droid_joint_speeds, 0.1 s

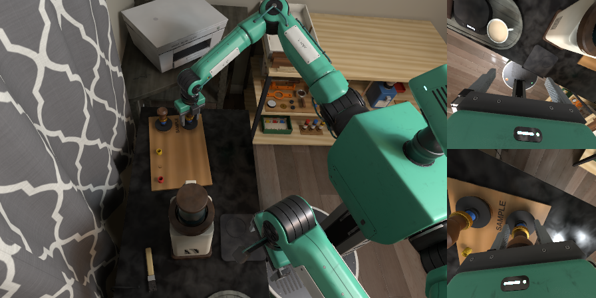R joints -34 109 12 102 -80 64 -87, 490 -553 41, 0 -1 -100, -97 -24 0, 54. L joints 113 29 -88 106 -67 97 -101, 496 70 290, 0 0 -100, 0 -100 0, 110. Torso joints 631. Camera 717 192 1000, -27 -49 -83, -93 35 10

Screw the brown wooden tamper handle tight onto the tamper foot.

[-0.04, -0.06, 0.09, 0.01, -0.07, 0.05, -1.99, 0.51, 0.00, 0.00, 0.00, 0.00, 0.00, 0.00, 0.00, 0.00, 0.000]
